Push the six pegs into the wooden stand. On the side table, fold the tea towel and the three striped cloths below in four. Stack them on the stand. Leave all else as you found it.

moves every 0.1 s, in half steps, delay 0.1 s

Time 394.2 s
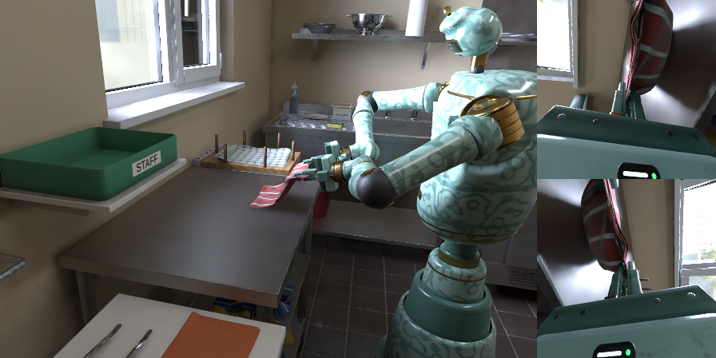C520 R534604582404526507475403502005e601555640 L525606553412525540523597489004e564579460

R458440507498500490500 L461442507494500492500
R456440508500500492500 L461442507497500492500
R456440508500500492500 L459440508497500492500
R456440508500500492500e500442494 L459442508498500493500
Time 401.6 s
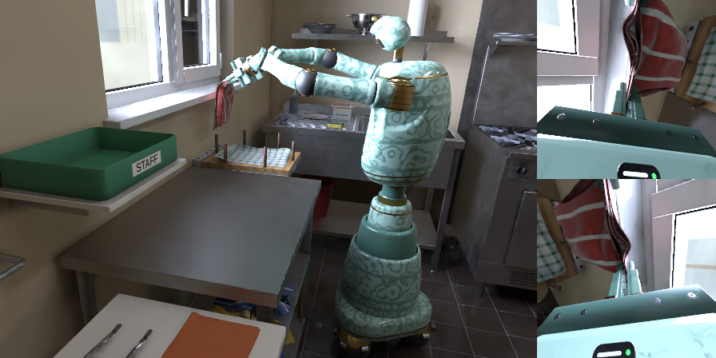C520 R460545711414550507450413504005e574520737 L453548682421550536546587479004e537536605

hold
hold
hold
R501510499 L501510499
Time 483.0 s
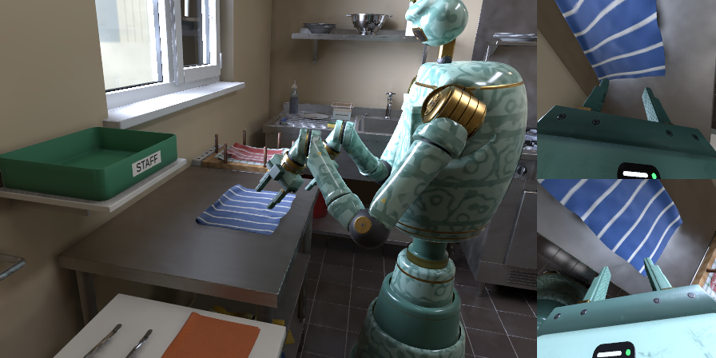C520 R530614559446583515449454573059e608612583 L499612516446583515551546427059e560601453

R498498493496504499500e482494516 L497498500
R500500494496506499503e486496509 L496498504497506500503
R491500480491514497500 L482500507491516497500
R487500471490518496500 L476500505490518496500
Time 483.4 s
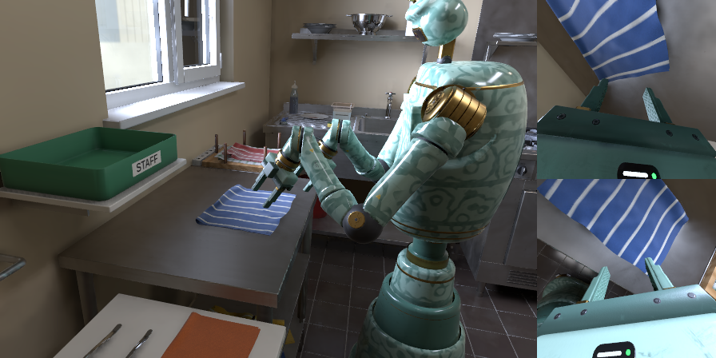C520 R529614556449585514453459578062e605610582 L496612517449585514547541422062e557599455

Re487492488
R500498497497502500503e485494522 L497498500499502501504
R496498493496506499500e482492510 L493500504496506499500
R485500475491516497500 L478500509491518497500
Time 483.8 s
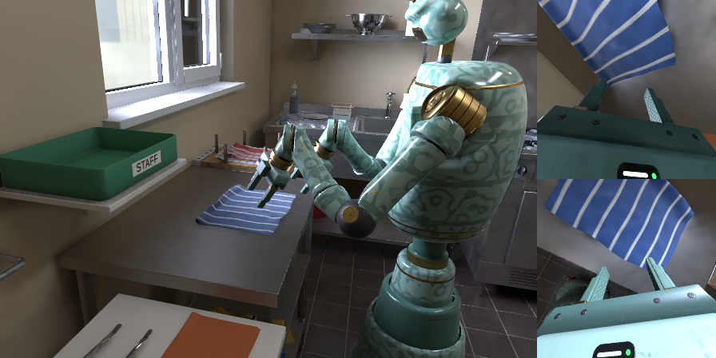C520 R527614552451586514459463584065e602609579 L493612517451586514541537416066e554597455

R485500472491518497500e477488481 L476500508491518497500
R494500486e471488522
Re464484552 L500496503
Re459476563
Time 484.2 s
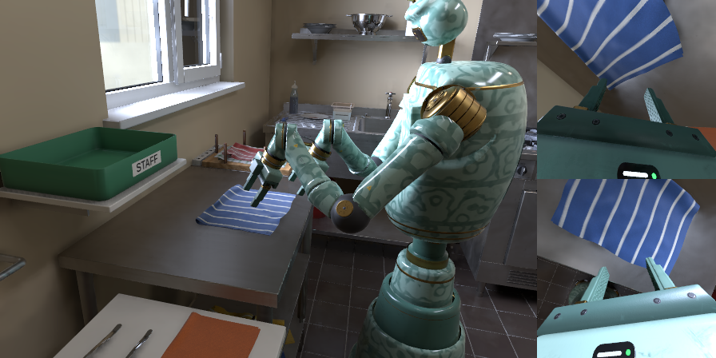C520 R525614548454588514467468589065e596606578 L489613519454588514533531411066e550594457

R500500500e456470566 L500500500
R500500497e452462565
Re449452565
Re448442563
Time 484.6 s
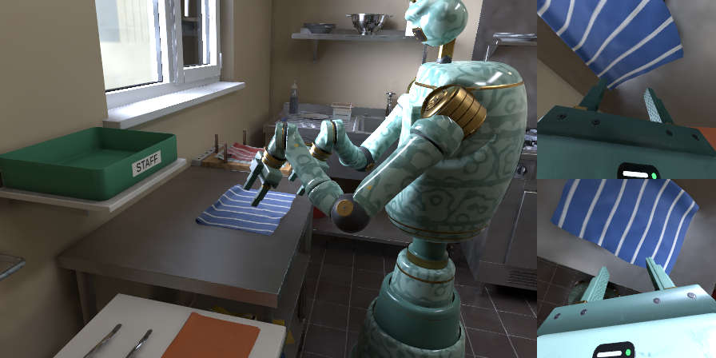C520 R525614548453587515468468589065e587600592 L489613519454588514533532411066e550594457

Re449434559
R503500500e450428552
R503500500500498497504e451422545 L500498500500500500503
R496500490496506496500e457430519 L492500503496508499500
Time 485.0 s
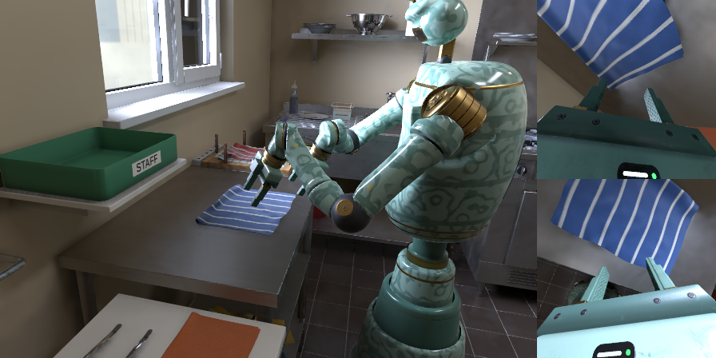C520 R525614548453587515468468589065e576586604 L489613519454588514533532411066e551594457

R482500475489518495503e467456488 L476500510491518497503
R475500462486524495500 L465502514489524495500
R472502460486524495503 L461502515486526495503
R472502460486524495500 L459502516487526496500
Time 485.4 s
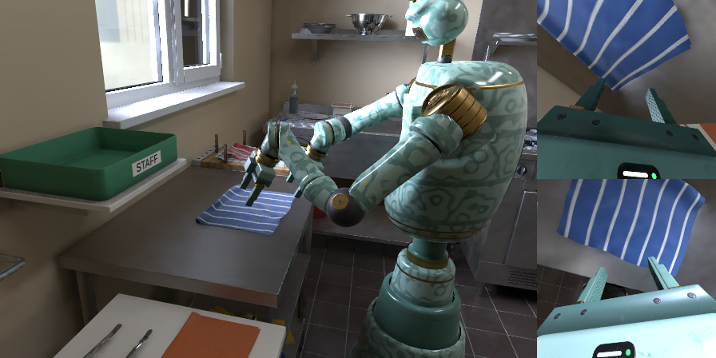C520 R521614544457589514477474594072e569577603 L484613521458589514523526406073e547591459

R471502461486526495503 L459502519487526496503
R468502461486526495500 L459504519487526496500
R465502458487526496503 L457506519487526496503
R465502458486526497500 L454508522487526496500
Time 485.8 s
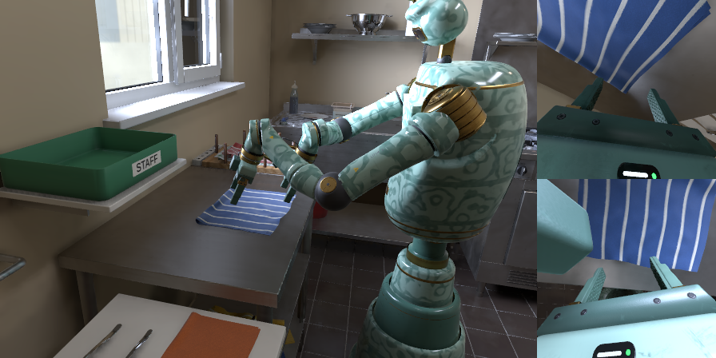C520 R516615536463592513493484598078e566576592 L476614524463592512507516402079e540583466

R464504457486524497500 L454508522487528496500
R465504461486524497500 L458508521489526497500
R470506465489522497500 L461508518490522499500
R478504476493514499500 L473506513493514499500e485462533
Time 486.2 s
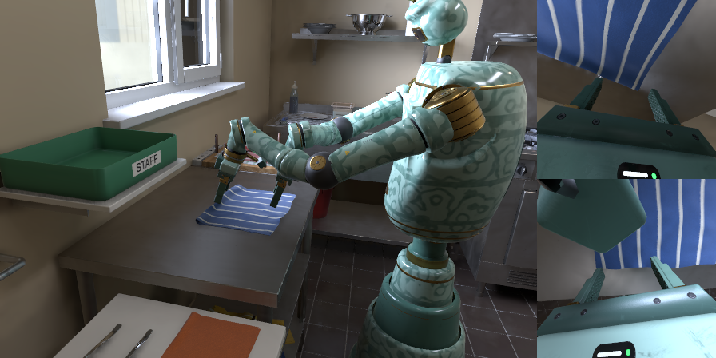C520 R507617526470595510515495599081e564573580 L465617529470595509485505401082e535574476

R491500489496504502503 L489500506497506500503e486470506
R499498499499500501500 Le488476486
Le487476482
Le487476485
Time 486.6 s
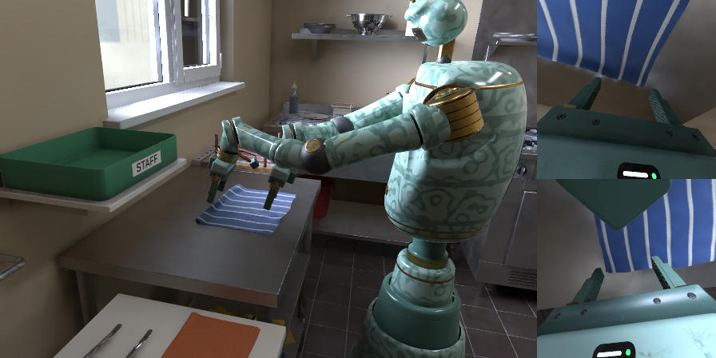C520 R504617523471595508521498598084e564572576 L461618531471595508479502402085e532566479

R500498500 L500502500e488474489
R494500494497504500500 L493502504499504499500e493476510
R488502486496508499500 L486502506496508499500
R491500489496506499500 L489502506
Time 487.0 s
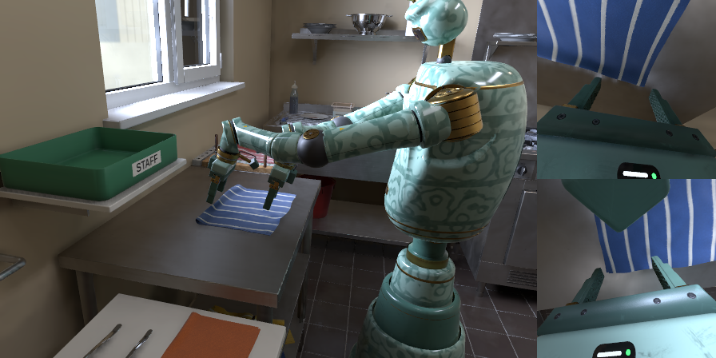C520 R503617523471595508522498598084e563571575 L461618531471595508478501403085e530561478

R497498494
hold
hold
hold
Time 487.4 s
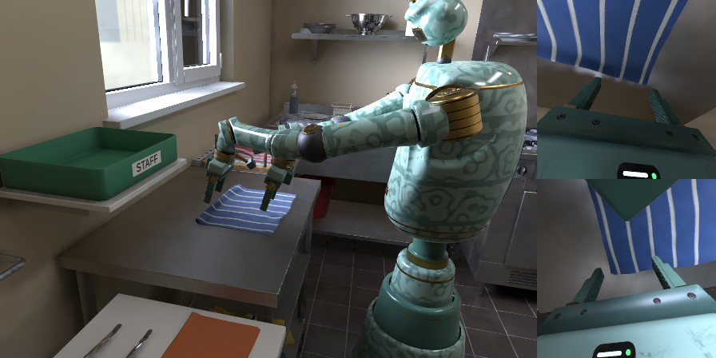C520 R502618521472596507525500597084e563570573 L459618532471596508475500403085e530560482

hold
hold
Le496488499
Le493478496
Le493478496
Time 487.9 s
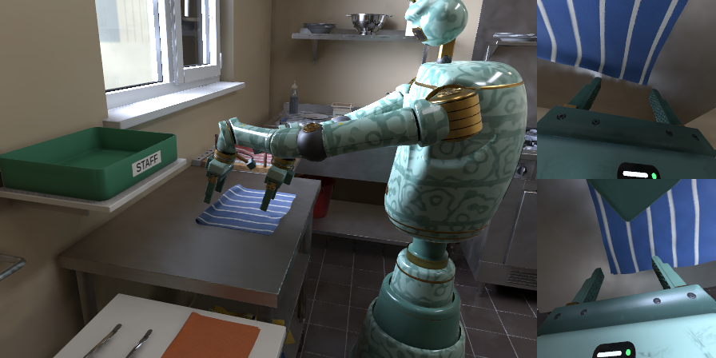C520 R502618521472596507525500597084e563570573 L459619532471596508475500403085e530559481

Le494480497
hold
L501498499
hold
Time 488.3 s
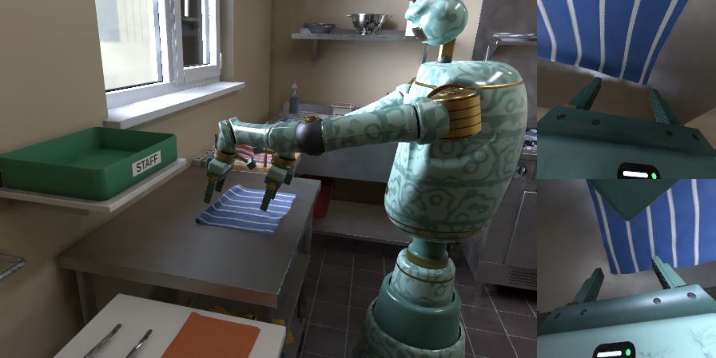C520 R502618521472596507525500597084e563570573 L459618532471595508475500403085e529555481

hold
hold
B500498500
B500488500
B500474501
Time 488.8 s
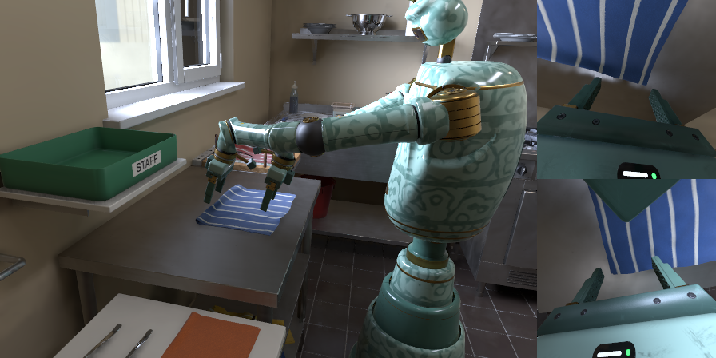C520 R502618522472596507525500597084e563570573 L460618533471596508475501403085e529555481

B500462501
B500454501
B500453501
B500459501
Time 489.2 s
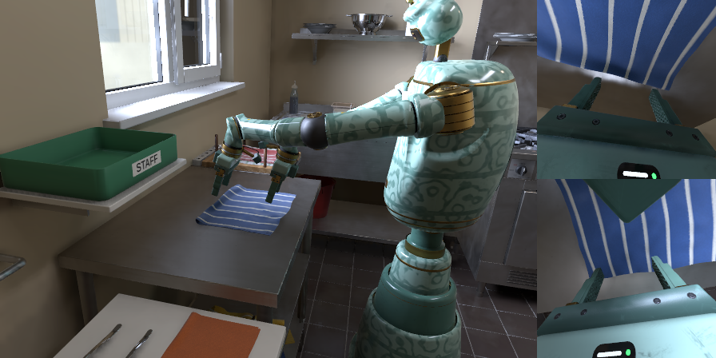C520 R506618536472596507524500597084e567570588 L463618547471596508475500403085e533555495

B500469501
B500483500
hold
hold
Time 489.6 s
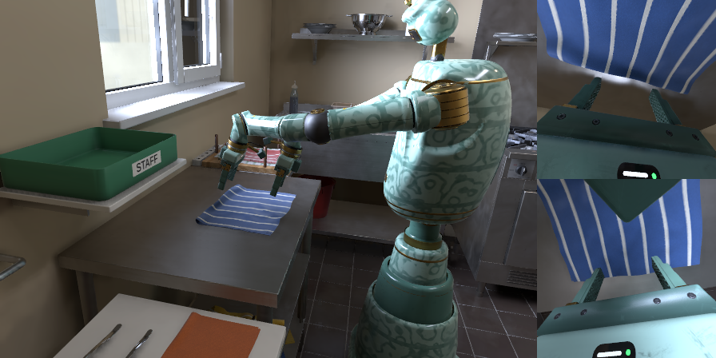C520 R509617550472596507524500597084e570570601 L467618560471596507476500403085e536555508

hold
hold
hold
hold
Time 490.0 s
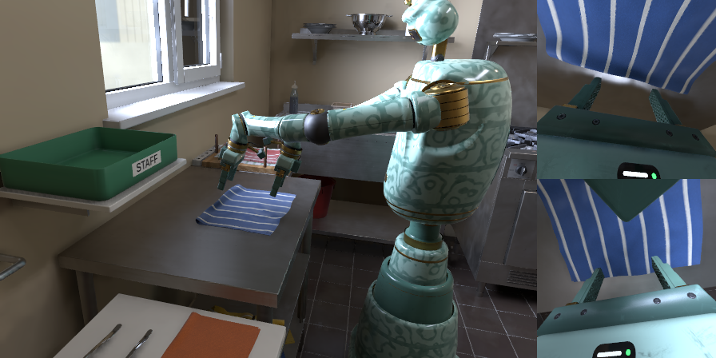C520 R509618549472596507524500597084e570570601 L467618560471596507476500403085e536555508

hold
hold
hold
hold
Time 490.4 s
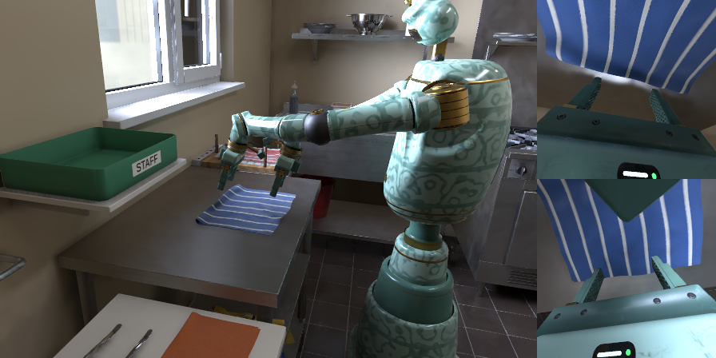C520 R509618549472596507524500597084e570570601 L466618560471596507476500403085e536555508

Le497488500
Le494478500
Le494474500
Le496476502
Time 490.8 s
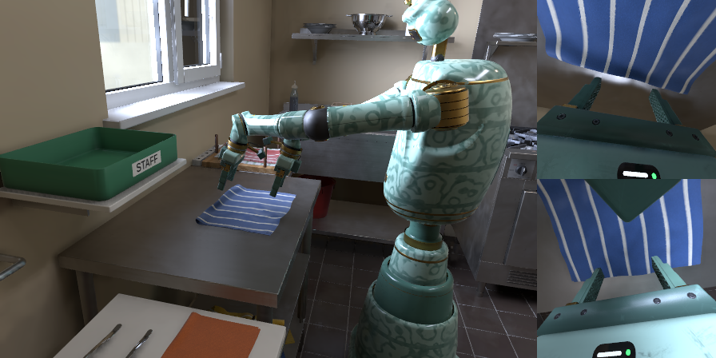C520 R509618549472596507524500597084e570570601 L466619560471595507476500403085e536553508

Le496476504
R501504501 L503504500
R501514501 L501514499
R501526501 L500524500
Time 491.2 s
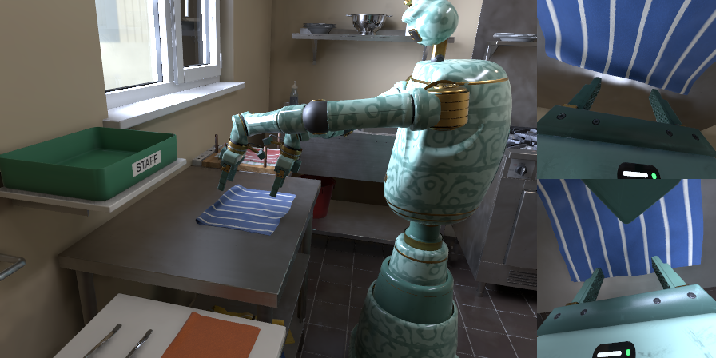C520 R509618549472596507524500597084e570571601 L467619560471595508475500403085e535549509

R503536503 L500536500
R503542503 L501544501
R502544504 L501544501
R501542501 L501542501
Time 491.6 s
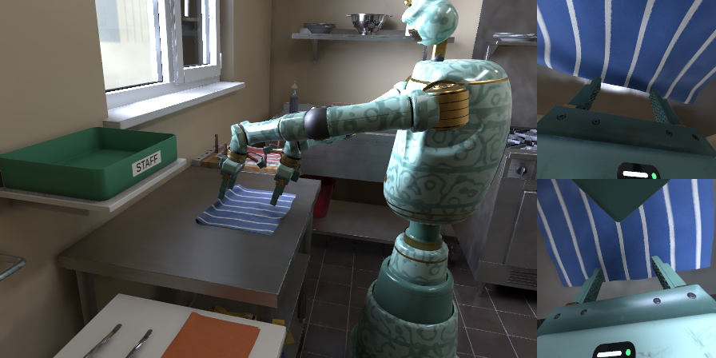C520 R509627549472596507524500597084e572573600 L466628560472596508476500403085e537554512

R503538500 L500538500
R501530499 L500530500
R500522500 L500522500
R500514500 L501514501
